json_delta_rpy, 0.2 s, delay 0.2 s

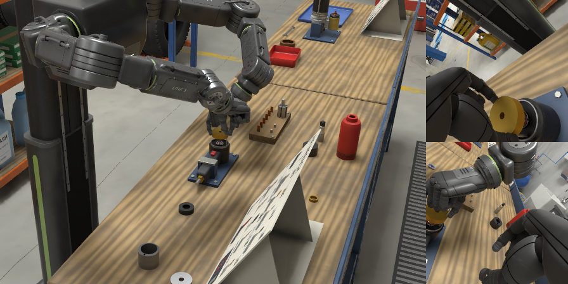R 469 18 193, -1 17 -99, 22 96 16, 15, tips 13 20 104, 13 59 105, 5 36 62, -8 34 55, -18 33 50. L 379 130 104, 11 -18 -98, 86 51 0, 27, tips 13 -12 105, 13 -66 105, 5 -38 53, -8 -36 47, -18 -35 43. Base. Camera 1070 -1224 920, -41 77 -49, 87 48 4

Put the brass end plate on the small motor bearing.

{"right": {"grip": 0.19}, "left": {"position": {"x": -0.3, "y": -0.9, "z": -6.6}, "grip": 0.15}}
